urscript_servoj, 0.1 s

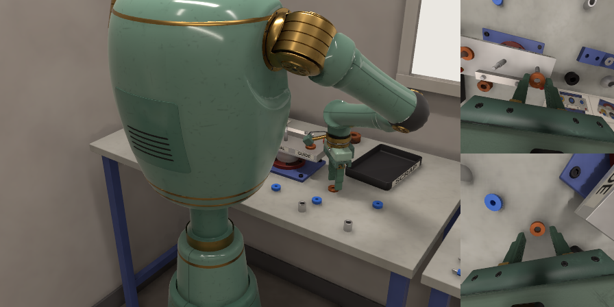R joints 51 33 -89 90 79 -84 132, 384 -161 31, 0 0 -100, 70 71 -1, 48. L joints 73 31 -93 98 101 -96 98, 423 123 170, 0 0 -100, 0 100 0, 30. Torso joints 500. Base. Camera -816 -722 798, 70 55 -46, 61 -79 -3
servoj([0.8975, 0.5728, -1.5530, 1.5699, 1.3802, -1.4616, 2.3036]) # right
rq_move(143) # right
servoj([1.2678, 0.5402, -1.6228, 1.7140, 1.7579, -1.6690, 1.7121]) # left
rq_move(185) # left
set_torso([0.500])
set_base([0.000, 0.000, 0.0000])

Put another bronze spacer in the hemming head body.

servoj([1.2604, 0.5392, -1.6237, 1.7101, 1.7489, -1.6631, 1.7083]) # left
rq_move(255) # left
